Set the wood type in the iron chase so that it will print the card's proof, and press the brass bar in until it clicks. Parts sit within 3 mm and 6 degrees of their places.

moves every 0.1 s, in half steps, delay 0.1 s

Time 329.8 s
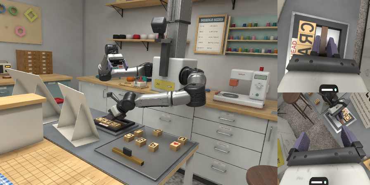C513 R475532556538563432410508457094e438552649 L469598513442570543560500580023e575550480

L514484507
L526496515500500500490
L533500520
L532502518
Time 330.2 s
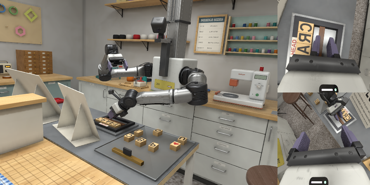C513 R475532556538563432410508457094e438552649 L472595514442570543560500580023e577548479

L521506512
L509512504
L500518500
L500522500
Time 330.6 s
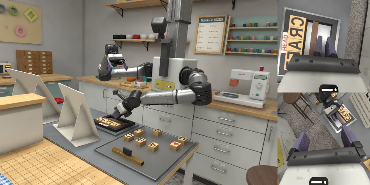C513 R475532556538563432410508457094e438552649 L476596517442570543560500580013e581548478

L498516498
L497506496
L492500489
L489500484
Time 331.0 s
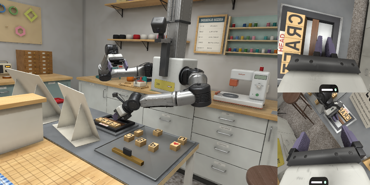C513 R475532556538563432410508457094e438552649 L476599516442570543560500580013e580550478

L486500482
L488498482
L491500487
L494500493
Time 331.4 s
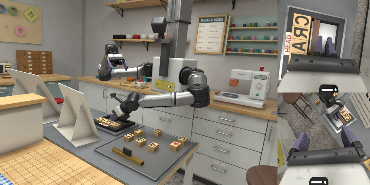C513 R475532556538563432410508457094e438552649 L473599512442569543560500580013e579551479

hold
hold
hold
L500500502
L503500505
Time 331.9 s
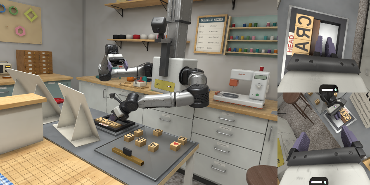C513 R475532556538563432410508457094e438552649 L473599512442570543560500580012e578551479

L506496507
L506488507
L505474505e504480497
L502460502e504474497
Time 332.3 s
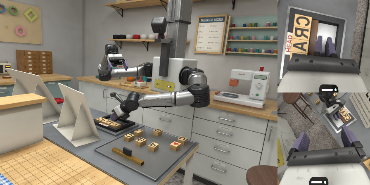C513 R475532556538563432410508457094e438552649 L474598514442570543560500580013e579549478

L502452498500496498500e504470497
L503456493499490496540e505464495
L505468483494472489500e503448495
L508482470490452482500
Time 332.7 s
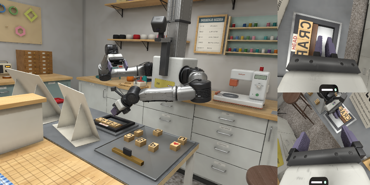C513 R475533556538563432410508457094e438553649 L474589513441571539555500583013e580541478

L508490460491438477500
L511504453492428473500
L516504448496420470500
L519504443498416472500
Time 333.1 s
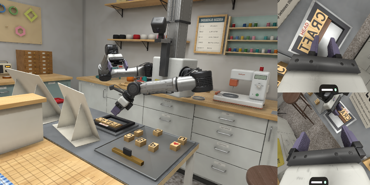C513 R475532556538563432410508457094e438552649 L476588504444583507513500599038e578530478

L520504439503414475500
L522504438506412478500
L527502441507412484500e479482508
L529502443506412489500
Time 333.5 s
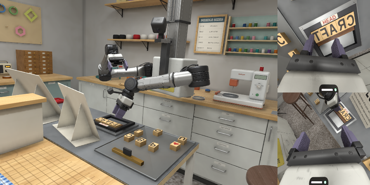C513 R475532556538563432410508457094e438552649 L481588491463591481453500588053e574527480

L529502443505414495500
L530502445502414498500
L532500447496414501500
L533498450490414502500
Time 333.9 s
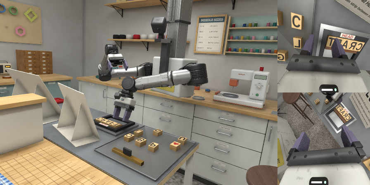C513 R475532556538563432410508457094e438552649 L487589480483593466410500544053e573526481

L535498452484412501500e479490508
L533498452480412500500
L532496455477414497500
L532498459474414491500
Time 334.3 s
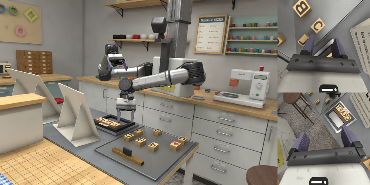C513 R475532556538563432410508457094e438552649 L494588469508587452402500483053e567526483

L529504463475418487500
L524514467476424484500
L519522474481438486500
L513526483487456488500
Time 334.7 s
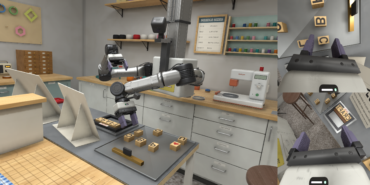C513 R475532556538563432410508457094e438552649 L500590462544576453427500432053e556531487

L506522491494478491500
L503516495497492496500
hold
hold
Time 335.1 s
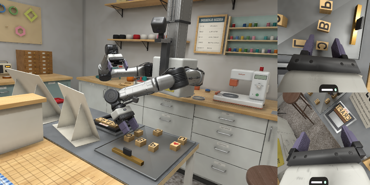C513 R475532556538563432410508457094e438552649 L501593460554572457438500422053e553534489

hold
L500504500
L500510500
L500520500
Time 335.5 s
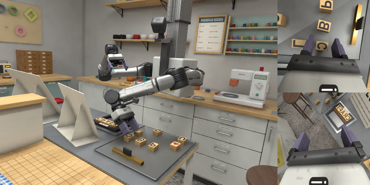C513 R475532556538563432410508457094e438552649 L501595460554572457438500422053e553534489

L498526502500500500477
L498522502
L500512500
hold
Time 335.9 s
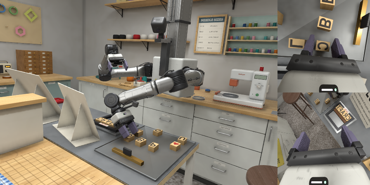C513 R475532556538563432410508457094e438552649 L501599460554572457438500422042e552537489

hold
hold
L500496500
L500488500
L500472500
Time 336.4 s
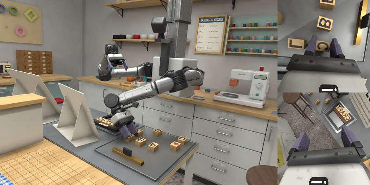C513 R475532556538563432410508457094e438552649 L501598460554572457438500422041e552536489

L498456500500502500500
L495448505502510502500
L490450512505522505500
L482462522513542512500e534456487
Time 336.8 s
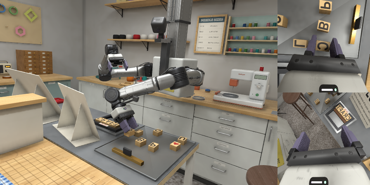C513 R475532556538563432410508457094e438552649 L500589461551573455434500425041e555530488

L474478532519560514500
L468492541523574514500
L462500546525580511500
L459502549524582509500
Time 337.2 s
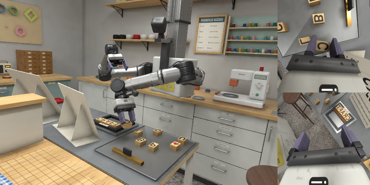C513 R475532556538563432410508457094e438552649 L495585468522583449408501461041e564525484

L457502550524582505500
L457504551520582500500
L458504553516582499500e509500496
L458502555512584498500e504496499
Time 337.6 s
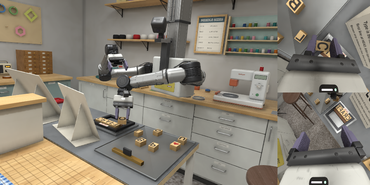C513 R475532556538563432410508457094e438552649 L486586478493591459402501520041e568525482

L459500557508584498500
L459500561502584500500
L459498561498582502500
L462498563495582507500
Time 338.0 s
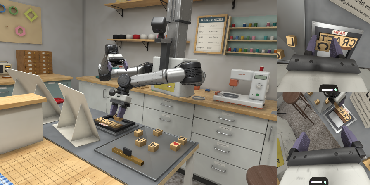C513 R475532556538563432410508457094e438552649 L477586491473592473431500572041e567526483

L464500564495582513500e504510497
L468500564495584517500e504510497
L470498563496584521500
L472496563499582525500
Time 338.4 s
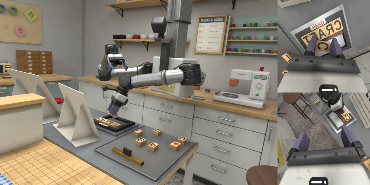C513 R475532556538563432410508457094e438552649 L470586504454588492484500599041e567528482

L474498562503582526500
L475504558508578527500
L480510551509570527500
L485514538510552520500
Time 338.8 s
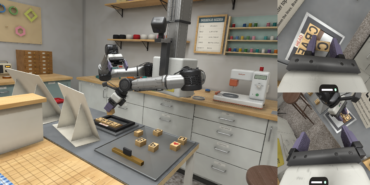C513 R475532556538563432410508457094e438552649 L465586517443578525540500592041e568538481

L491516524509536513500
L496514511503520505500
L499508504
hold
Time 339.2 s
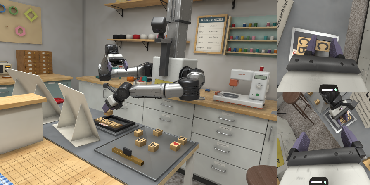C513 R475532556538563432410508457094e438552649 L463588522444572541559500581041e567545482

hold
hold
L500504500
L500508500
L500514500
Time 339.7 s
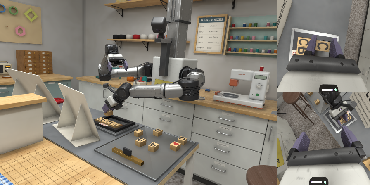C513 R475532556538563432410508457094e438552649 L463589522444572541559500580041e567545482

L500520500
L500526500
L498528500
L496524499
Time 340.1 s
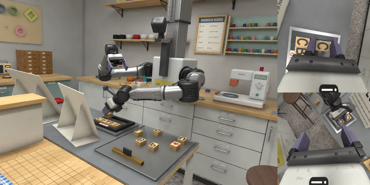C513 R475532556538563432410508457094e438552649 L463594522445572541559500580041e566548482

L491518498
L491508498
L494502499500500500512
hold
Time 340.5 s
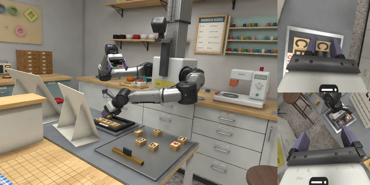C513 R475532556538563432410508457094e438552649 L462597522445572541560500580041e565549483

L496502499500500502500
hold
hold
hold
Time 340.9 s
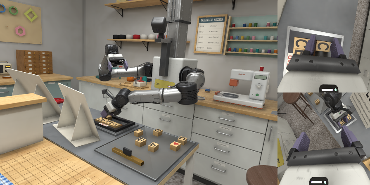C513 R475532556538563432410508457094e438552649 L461597521444572541560500580053e565550483

hold
hold
L500496500
L500490500e502486498
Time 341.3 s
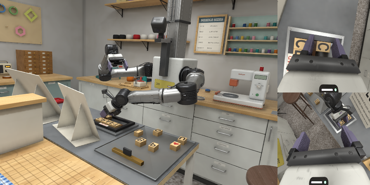C513 R475532556538563432410508457094e438552649 L461597521444572541560500580053e565550483

L502480500
L503470495
L514464487
L527464474
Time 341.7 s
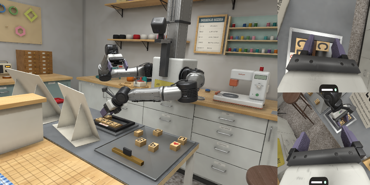C513 R475532556538563432410508457094e438552649 L462592521444572541559500580053e567546482

L552472453
L574484432
L591494416500500498500
L598498409
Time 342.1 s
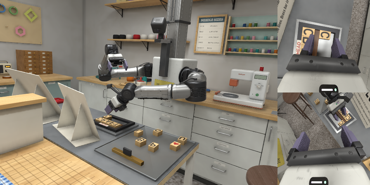C513 R475532556538563432410508457094e438552649 L474587510444572541559500580053e583545477

L599502406e602498488
L600504408
L594512412
L586520421
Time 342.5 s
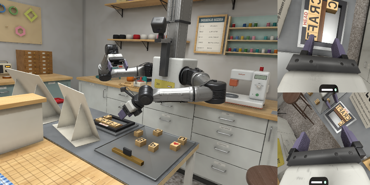C513 R475532556538563432410508457094e438552649 L494588490444572541559500580053e603546476

L563524440
L541528461
L518522480
L505512493
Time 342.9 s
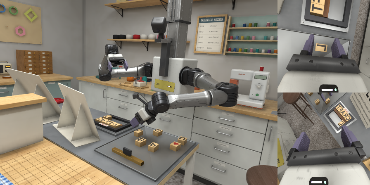C513 R475532556538563432410508457094e438552649 L507593479445572541560500580053e612548476

hold
hold
hold
L500504500
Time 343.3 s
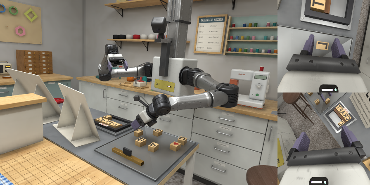C513 R475532556538563432410508457094e438552649 L507594479445572541559500580053e611548476

L500510500
L500520500
L500526502500500498477
L500522502
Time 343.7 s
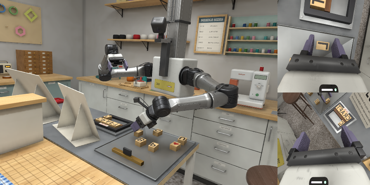C513 R475532556538563432410508457094e438552649 L507597479445573541559500580053e611549476

L498512500500500500500
hold
hold
hold
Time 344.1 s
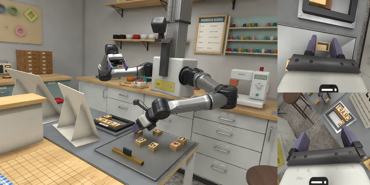C513 R475532556538563432410508457094e438552649 L507599479445573541559500580041e611550476

L500494500
L500486500
L500468500
L497454505
L483446518e493474497
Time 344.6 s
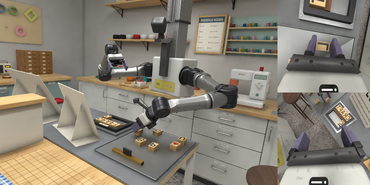C513 R475532556538563432410508457094e438552649 L507594479445573541559500580041e611548476

L466448533
L439462559
L419480582
L404492599
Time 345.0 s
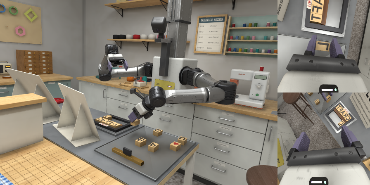C513 R475532556538563432410508457094e438552649 L500586486445573541559500580041e606545476

L400498602e397490505
L402506599
L410510590
L430514569
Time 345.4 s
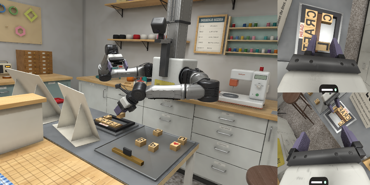C513 R475532556538563432410508457094e438552649 L480585506445573541560500580041e586543477

L453518548
L476516523
L493510507
hold
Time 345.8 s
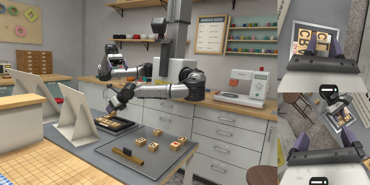C513 R475532556538563432410508457094e438552649 L468589518445573541559500580041e573545480

hold
L500500500
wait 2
L500502500
L500506500
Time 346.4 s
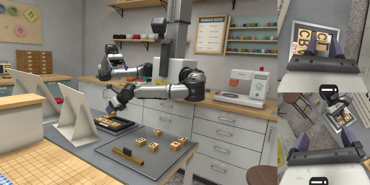C513 R475532556538563432410508457094e438552649 L469589518445573541559500580041e573545480

L500514500
L500522500
L500526500
L498528500
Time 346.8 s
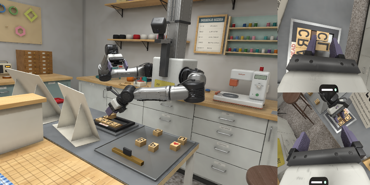C513 R475532556538563432410508457094e438552649 L469593518445573541559500580041e573547480

L496522499
L492518500
L491508498
L494504499500500500512
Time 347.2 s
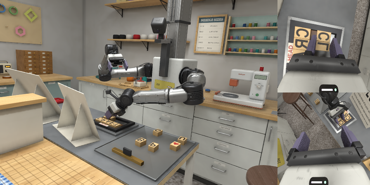C513 R475532556538563432410508457094e438552649 L467597517445573541560500580041e571549480

L496500499
hold
hold
hold
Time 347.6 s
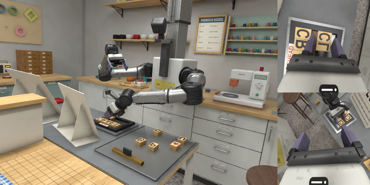C513 R475532556538563432410508457094e438552649 L467597517445573541560500580053e571549481

hold
hold
L500500500
hold
hold
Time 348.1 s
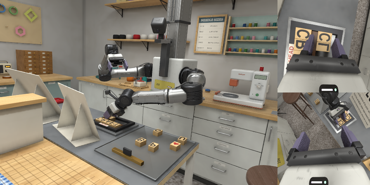C513 R475532556538563432410508457094e438552649 L467597517445573541560500580053e571549481

L500496500
L500492500
L500480500
L504472497
L516464491
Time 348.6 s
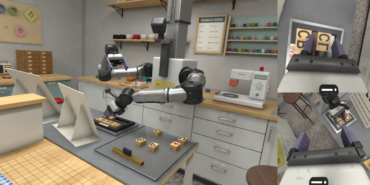C513 R475532556538563432410508457094e438552649 L467593517445573541560500580053e571547480

L533466481
L560472463500498500500
L588484450
L608494437500498500500e613490481
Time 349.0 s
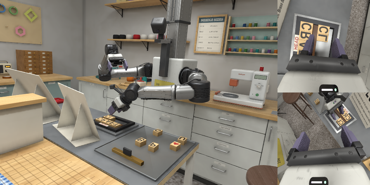C513 R475532556538563432410508457094e438552649 L479587510444573540559500581053e584545477

L617500433500498498500
L619500431500498498500
L619500431500498500500
L618502429500498500500
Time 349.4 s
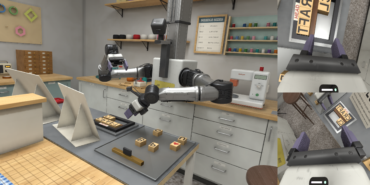C513 R475532556538563432410508457094e437553649 L503587496444573539557500582053e610545476

L621500431500498498500e615494522
L621500431500498498500e608490527
L618502429500498500500e600492533
L618504429502498500500e593494534
